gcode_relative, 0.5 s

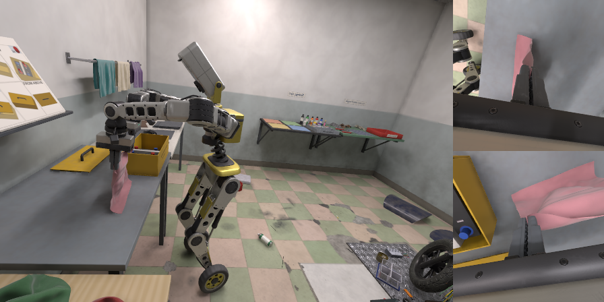R 450 53 1025, 10 8 -99, 31 94 11, 2. L 515 251 1025, 8 -1 -100, 96 -28 8, 2. Base. Camera 492 1041 1400, -45 -82 -35, -89 44 13

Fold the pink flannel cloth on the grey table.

T1 G91 G1 X34.5 Y-11.4 Z-37.1 A-0.3 B-1.4 C-0.4 S4.9
T2 G91 G1 X33.5 Y-11.7 Z-37.4 A0.0 B-3.6 C0.0 S5.6
